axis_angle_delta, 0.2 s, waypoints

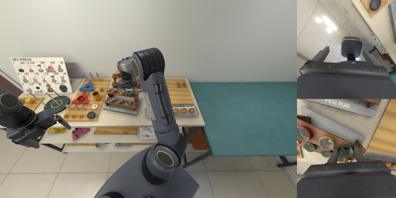R 526 -297 119, -2 1 -100, -39 -92 0, 49. L 420 148 250, 0 0 -100, 0 -100 0, 110. Base. Head -41 50. Camera 31 -51 687, 48 -42 -77, -66 -75 0

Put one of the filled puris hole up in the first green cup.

right position: -0.6 -0.2 3.3; rotation: -0.52 -0.85 -0.01 0.7
left position: 0.0 0.0 0.0; rotation: -0.17 -0.99 -0.01 0.1
base: 0.0 0.0 0.0
